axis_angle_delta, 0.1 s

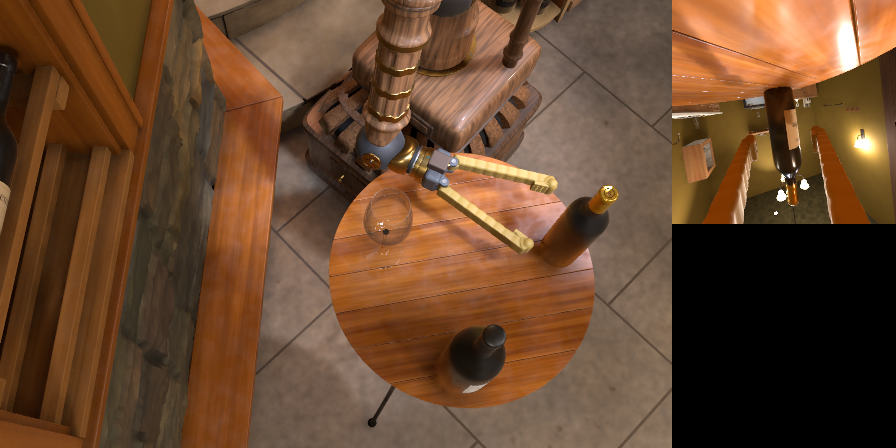R 379 487 1028, -29 96 -5, -96 -29 0, 108. Camera 990 539 2320, -25 -23 -94, -67 74 0

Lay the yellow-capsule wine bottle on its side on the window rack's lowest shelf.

position: -0.7 2.5 0.0; rotation: -0.01 0.01 1.00 0.5; gripper: 9.5
